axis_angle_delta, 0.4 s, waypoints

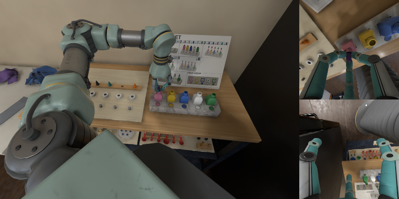R 335 -254 1122, 0 0 -100, 0 100 0, 142, tips 0 -82 147, 71 41 147, -71 41 147. L 447 306 983, 0 0 -100, 57 -82 0, 15, tips 0 15 147, 15 -8 146, -13 -7 147. Base. Head 41 49. Camera 84 52 1402, 50 43 -75, 65 -76 0

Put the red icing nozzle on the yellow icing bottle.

right position: 0.0 0.0 0.0; rotation: 0.20 0.01 0.98 0.5
left position: -2.3 5.5 4.1; rotation: -0.40 0.90 -0.19 0.4; gripper: 3.9; thumb: 0.0 1.2 0.0; index: 0.9 -0.6 0.0; middle: -1.2 -0.7 0.0
base: 0.0 0.0 0.0
head: -0.1 0.0
